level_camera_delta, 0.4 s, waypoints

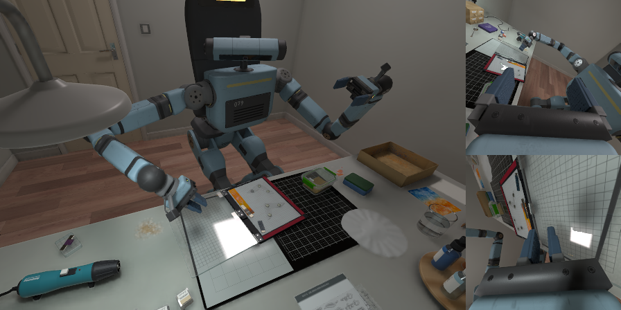R -95 517 482, 74 67 7, -61 71 -35, 17. L 430 246 798, -92 7 -38, -38 -34 86, 94. Camera 595, 1 56 83, 100 -2 0

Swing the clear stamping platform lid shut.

R440505466505503487500 L500500500
